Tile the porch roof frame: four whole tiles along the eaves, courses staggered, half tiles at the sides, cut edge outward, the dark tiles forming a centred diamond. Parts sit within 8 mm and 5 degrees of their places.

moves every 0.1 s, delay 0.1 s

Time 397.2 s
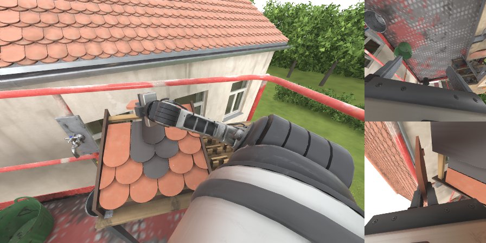C537 R453562360437529572509595469010e551578328 L368549192462593498473486405110e420507129 E447537

R466526482515503504500
R472526484515504504500
R480525486514504503500
R488522489512504502500
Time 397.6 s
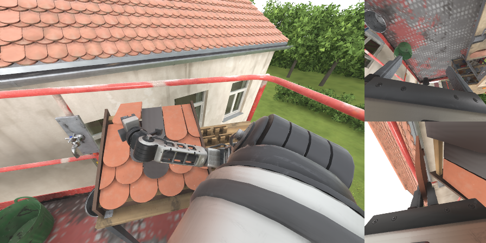C537 R437575352440508580502600491010e539592316 L368549192462593498473486405110e420507129 E447537

R494517492510502502500
R498510496506501501500
hold
hold
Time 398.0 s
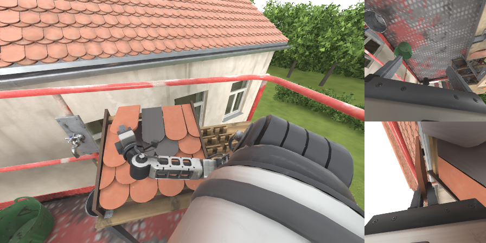C537 R434582349442499582500600501010e536597309 L368549192462593498473486405110e420507129 E447537

hold
R499504503503500501500
R497511506
R498515505502500501500
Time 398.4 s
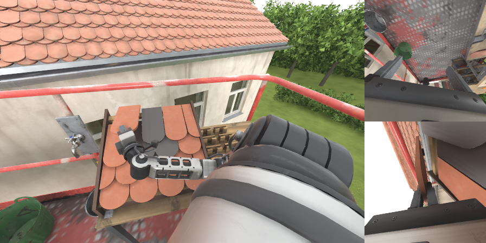C537 R434584350442498582500600502010e536597309 L368549192462593498473487405110e420507129 E447537

R500513503
R502510500
R503507499502500500540
R502504499502500500540
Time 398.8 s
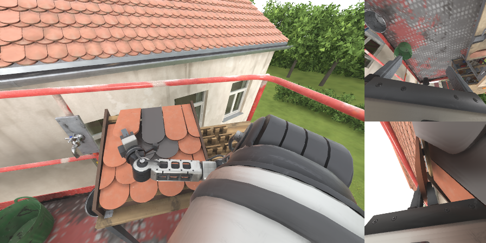C537 R434590351442498582499600502010e537598308 L368549192462593498473487405110e420507129 E447537

R501501500501500501534
hold
hold
hold
R500509500492500497500
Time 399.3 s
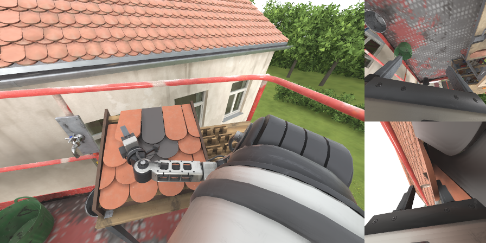C537 R434590351442496582499600504052e538598308 L368549192462593498473487405110e420507129 E447537

R500517500485500496500
R501518492481500496500e498501500
R503516483481500496500
R505514476481500496500
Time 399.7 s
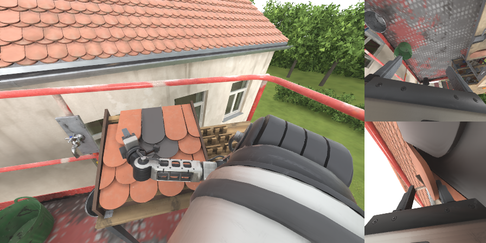C537 R434595351443510581502599490052e537598308 L368549192462593498473487405110e420507129 E447537

R506512476482500496500
R508502486486502493500
R512492500489505490500
R521483513491506488500
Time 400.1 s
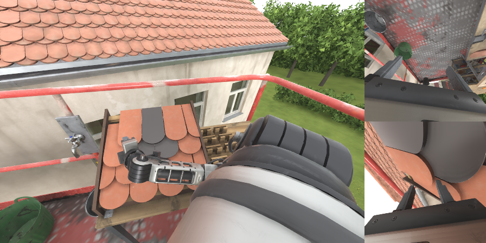C537 R437599342445537575510592462052e536599306 L368548192462593498473487405110e420507130 E447537

R532479521491505486500
R540478526492504486500
R543480527493504487500
R545482527494504488500
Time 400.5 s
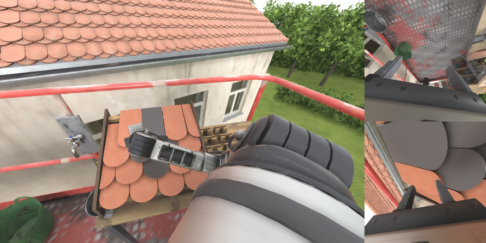C537 R449591349460556572523583449052e534596312 L368549192462593498473487405110e420507129 E447537

R547483526495503488500
R549485524496502489500
R550487522496501490500
R551488520496501491500
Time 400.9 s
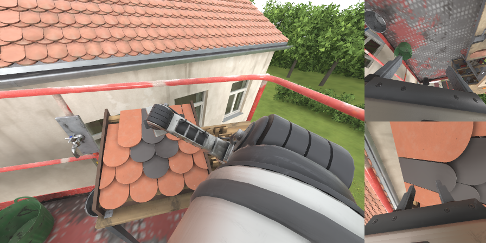C537 R469584360473567569535574442052e543588321 L368549192462593498473487405110e420507129 E447537

R551489519497501491500
R552491517497501491500e533488496
R553491516497501492500e530492490
R554492514497501493500e528495486
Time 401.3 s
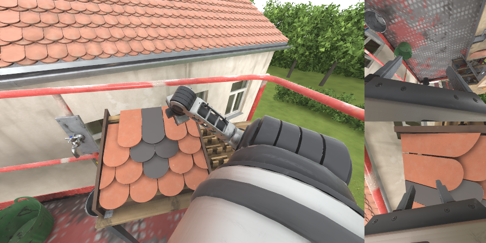C537 R491579368483574565543565438052e558582322 L368549192462593498473487405110e420507129 E447537

R555494512497501493500e527496483
R556495510498501493500e531492482
R556496509498501493500e530491480
R556496507497501494500e528490479
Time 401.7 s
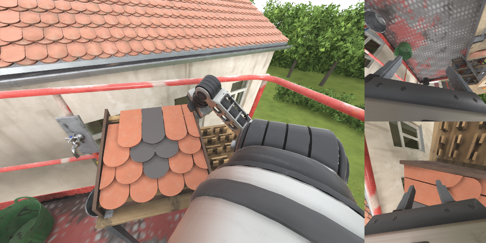C537 R515576373491578562549558435052e570579315 L368549192462593498473487405110e420507129 E447537

R557497505497502494500e524492477
R557499503497502494500e524491475
R557499501497502495500e520493475
R557500499497502495500
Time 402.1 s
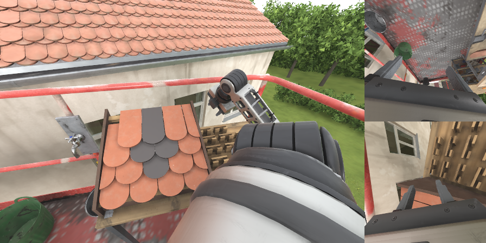C537 R539575375498581559553550432052e581576305 L368549192462593498473487405110e420507129 E447537

R556501498497503495500
R556502496497503495500
R556502494496504495500
R556503492496504495500
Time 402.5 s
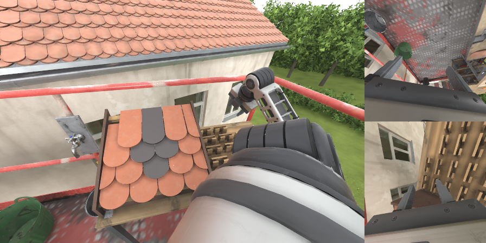C537 R563576374506584555554543428052e586575295 L368549192462593498473487405110e420507129 E447537

R556504490496505495500
R556505488495505495500
R555505486494506495500
R554506484494507496500
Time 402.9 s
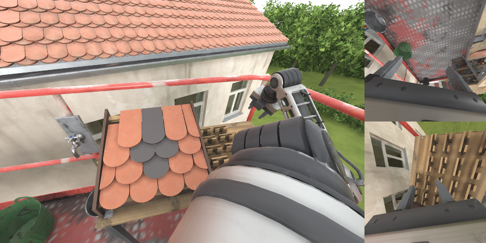C537 R584577371514586549552536423052e590573287 L368549192462593498473487405110e420507129 E447537

R554507482494508496500
R554507480493509496500e503497491
R552507478493509496500e503497494
R551509476492510496500e505494492
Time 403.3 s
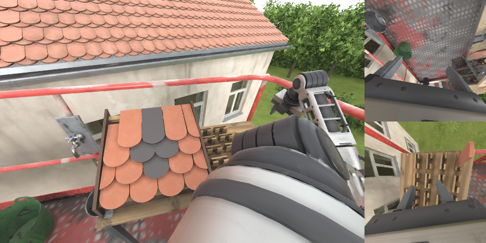C537 R611580363525589538545524414052e592571282 L368549192462593498473487405110e420507129 E447537

R550509474491512495500
R545509473491512495500
R539510474491512496500
R529510479492510497500
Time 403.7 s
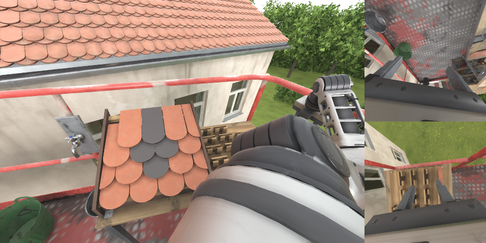C537 R630583353534591524533512406052e595567278 L368548192462593498473487405110e420507129 E447537

R518509485493508497500
R508506492
R502502498
hold
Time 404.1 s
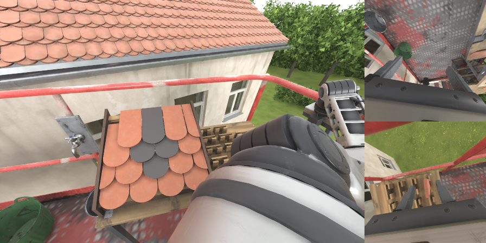C537 R641587345540591508520500402052e596564277 L368548192462593498473487405110e420507129 E447537

hold
R500518501
R500535501500501500500
R500537501
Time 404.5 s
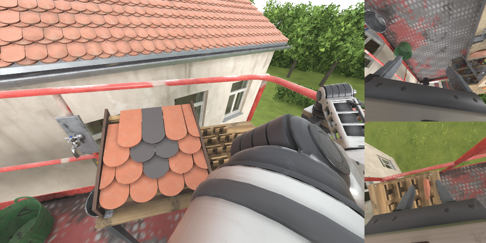C537 R641592345540591508520500402052e596565277 L368549192462593498473487405110e420507129 E447537

R499526501
R499514500
hold
hold
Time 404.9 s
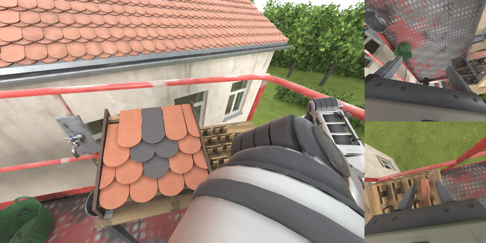C537 R641602345540591508519500402052e593570276 L368549192462593498473487405110e420507129 E447537

R500500500500500500460
R500500500500500500460
R500500500500500500468
hold
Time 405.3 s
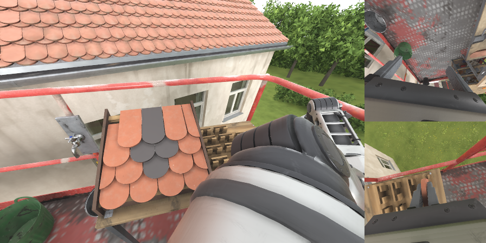C537 R641602345540591508519500402011e593570276 L368549192462593498473487405110e420507129 E447537

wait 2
R500498500
R500489500e501498503
R500478501e503494505
R500468501e506489506
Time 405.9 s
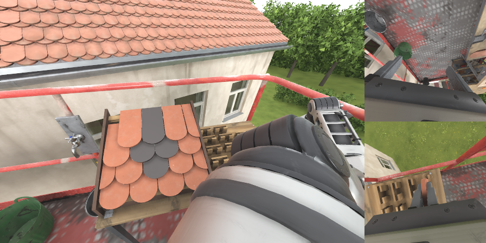C537 R641600345540591508519500402010e593569276 L368548192462593498473486405110e420507129 E447537

R499462501
R493462511506503500500
R487467523513505500500
R479472530516507501500
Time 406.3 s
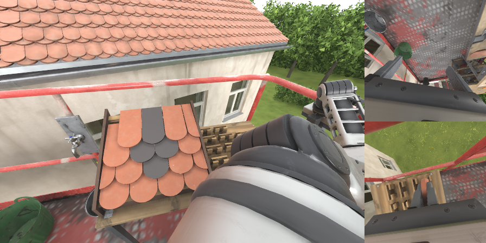C537 R639586347540591510518503402010e596565279 L368548192462593498473487405110e420507129 E447537

R474475532517507501500
R469478531518506500500
R465481529518505500500
R462483526518505500500
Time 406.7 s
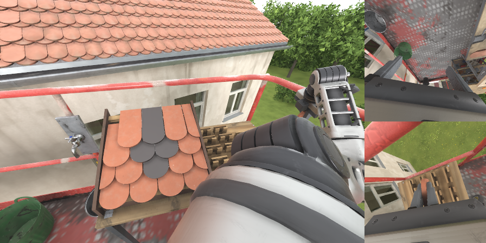C537 R629575360541587529508528404010e594567285 L368548192462593498473486405110e420507129 E447537

R459485524518504500500e486518510
R455487521519503499500
R452488519519502499500
R450490516518501500500
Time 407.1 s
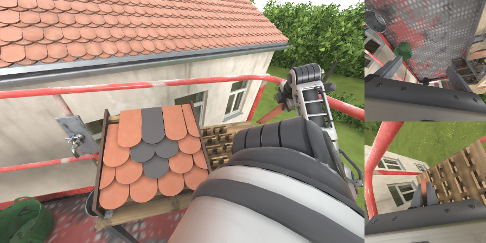C537 R611569371544575548503553415010e588575289 L368549192462593498473486405110e420507129 E447537

R448491514518500500500
R447493512517500500500
R446494509517499500500
R446496506516499500500
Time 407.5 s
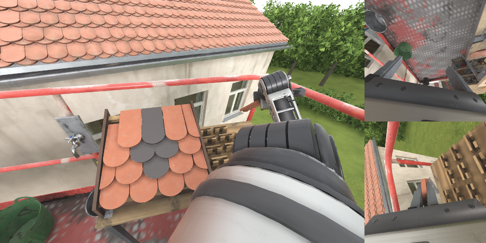C537 R589565377546560566503573432010e583581291 L368549192462593498473486405110e420507129 E447537

R446497504515499500500
R446498503514498500500
R445498501514498500500
R446499499513498500500
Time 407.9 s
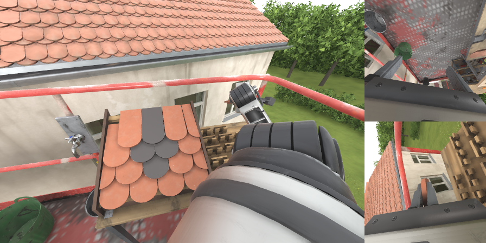C537 R566564379545543578504586450010e578585293 L368549192462593498473486405110e420507129 E447537

R446500498512497500500
R446501496512497501500
R446501495511497501500
R446502494510497500500
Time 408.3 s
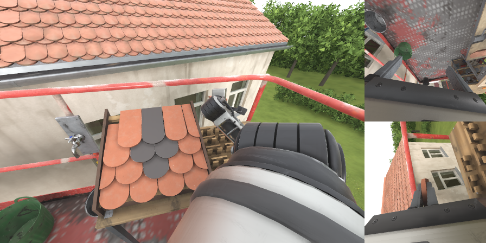C537 R543564378542528586505594467010e572587300 L368549192462593498473486405110e420507129 E447537

R446503494510497500500e464517512
R446504492509497501500e451528498
R446504491508497501500e447528490
R446504490508497501500e452521489
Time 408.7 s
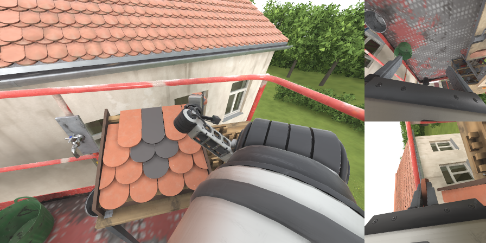C537 R520565375539516591505598481010e556594305 L368549192462593498473486405110e420507129 E447537

R446505490508496501500e459513494
R447505489507496501500
R448505488506497501500
R448505487506497501500
